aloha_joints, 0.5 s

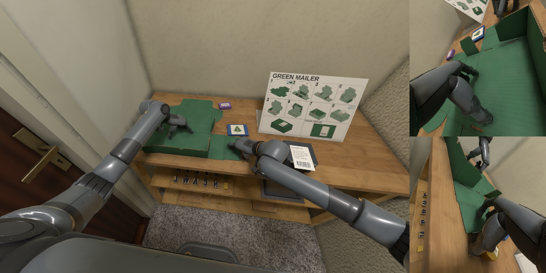R joints 26 51 -57 108 30 -34 14, 549 -93 5, 23 4 -97, 61 77 17, 28, tips 17 15 108, 27 77 109, 6 44 75, -13 40 66. L joints 26 29 -17 82 57 -70 -39, 624 207 14, 1 1 -100, -57 82 0, 70, tips 17 11 121, 29 -106 123, 6 -44 75, -13 -41 67. Torso joints 685. Base. Head 8 50. Camera 121 9 616, 64 9 -76, 14 -99 0
[0.462, 0.502, -0.288, 1.440, 0.994, -1.229, -0.678, 0.72, 0.017, 0.011, 0.121, 0.029, -0.106, 0.123, 0.006, -0.044, 0.075, -0.013, -0.041, 0.067, 0.448, 0.896, -0.992, 1.894, 0.532, -0.591, 0.239, 0.29, 0.017, 0.015, 0.108, 0.027, 0.077, 0.109, 0.006, 0.044, 0.075, -0.013, 0.040, 0.066, 0.685, 0.000, 0.000, 0.000, 0.141, 0.874]

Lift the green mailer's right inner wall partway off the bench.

[0.460, 0.490, -0.294, 1.391, 1.005, -1.201, -0.717, 0.57, 0.017, 0.007, 0.122, 0.029, -0.109, 0.122, 0.006, -0.044, 0.075, -0.013, -0.041, 0.066, 0.463, 0.848, -1.000, 1.864, 0.514, -0.612, 0.248, 0.30, 0.018, 0.015, 0.108, 0.027, 0.077, 0.109, 0.006, 0.044, 0.074, -0.013, 0.040, 0.066, 0.684, 0.000, 0.000, -0.001, 0.143, 0.873]
